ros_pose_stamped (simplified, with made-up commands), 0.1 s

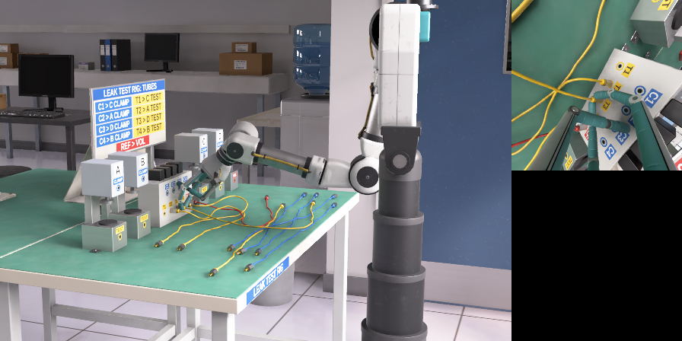R 629 -276 44, 66 -16 -74, 72 -16 68, 38, tips 0 53 154, 10 -7 197, -9 -5 196. Base. Camera -21 1854 562, 19 -96 -18, -98 -20 0
pose: {position: {x: 0.6290, y: -0.2758, z: 0.0443}, orientation: {x: 0.728, y: 0.581, z: 0.224, w: 0.287}}
gripper: {position: 0.0377}
thumb: {thumb_x: 0.0000, thumb_y: 0.0531, thumb_z: 0.1542}
index: {index_x: 0.0100, index_y: -0.0065, index_z: 0.1965}
middle: {middle_x: -0.0092, middle_y: -0.0054, middle_z: 0.1961}
base: {forward: 0.0000, left: 0.0000, turn_left: 0.000}

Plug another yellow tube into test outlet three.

pose: {position: {x: 0.6297, y: -0.2742, z: 0.0445}, orientation: {x: 0.726, y: 0.581, z: 0.228, w: 0.289}}
gripper: {position: 0.0396}
thumb: {thumb_x: 0.0000, thumb_y: 0.0531, thumb_z: 0.1541}
index: {index_x: -0.0127, index_y: -0.0026, index_z: 0.1893}
middle: {middle_x: 0.0136, middle_y: -0.0012, middle_z: 0.1891}
base: {forward: 0.0001, left: 0.0000, turn_left: 0.000}
